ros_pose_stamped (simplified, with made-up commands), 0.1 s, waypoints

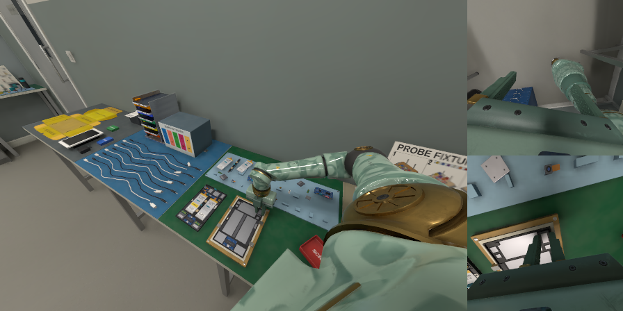R 321 -376 925, -10 1 -99, -92 -38 9, 18. L 298 398 1161, 0 0 -100, 0 -100 0, 110. Base. Camera 95 -53 1529, 62 -48 -62, -62 -79 0
right_pose: {position: {x: 0.3212, y: -0.3763, z: 0.9252}, orientation: {x: 0.828, y: -0.558, z: -0.043, w: 0.026}}
right_gripper: {position: 0.0183}
left_pose: {position: {x: 0.2983, y: 0.3984, z: 1.1614}, orientation: {x: 1.000, y: 0.000, z: -0.001, w: 0.002}}
left_gripper: {position: 0.1100}
base: {forward: 0.0000, left: 0.0000, turn_left: 0.000}

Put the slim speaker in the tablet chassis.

right_pose: {position: {x: 0.3213, y: -0.3761, z: 0.9239}, orientation: {x: 0.829, y: -0.558, z: -0.041, w: 0.024}}
right_gripper: {position: 0.0223}
left_pose: {position: {x: 0.2986, y: 0.3977, z: 1.1614}, orientation: {x: 1.000, y: 0.001, z: 0.000, w: 0.000}}
base: {forward: 0.0000, left: -0.0003, turn_left: 0.000}
